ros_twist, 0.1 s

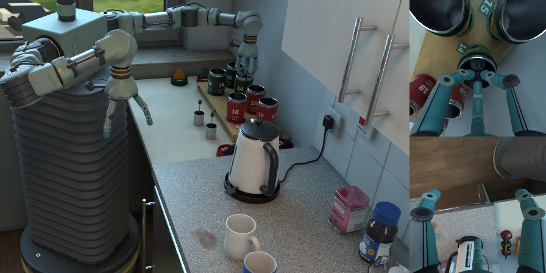R 439 -299 1124, 0 0 -100, 0 100 0, 142, tips 0 -82 147, 71 41 147, -71 41 147. L 556 530 1000, 0 0 -100, -27 96 0, 14, tips 0 15 147, 13 -7 147, -13 -8 147. Base. Camera 1125 -1365 1827, -31 80 -51, 91 40 6

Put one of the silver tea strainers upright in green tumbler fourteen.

right_twist: {linear: {x: 0.000, y: 0.000, z: 0.000}, angular: {x: 0.00, y: 0.00, z: 0.00}}
right_gripper: {position: 0.142}
right_thumb: {thumb_x: 0.000, thumb_y: 0.000, thumb_z: 0.000}
right_index: {index_x: 0.000, index_y: 0.000, index_z: 0.000}
right_middle: {middle_x: 0.000, middle_y: 0.000, middle_z: 0.000}
left_twist: {linear: {x: 0.000, y: 0.004, z: -0.026}, angular: {x: 0.00, y: 0.00, z: 0.00}}
left_gripper: {position: 0.007}
left_thumb: {thumb_x: 0.000, thumb_y: -0.022, thumb_z: -0.015}
left_index: {index_x: -0.040, index_y: 0.017, index_z: -0.025}
left_middle: {middle_x: 0.039, middle_y: 0.028, middle_z: -0.025}
cmd_vel: {linear: {x: 0.000, y: 0.000}, angular: {z: 0.00}}
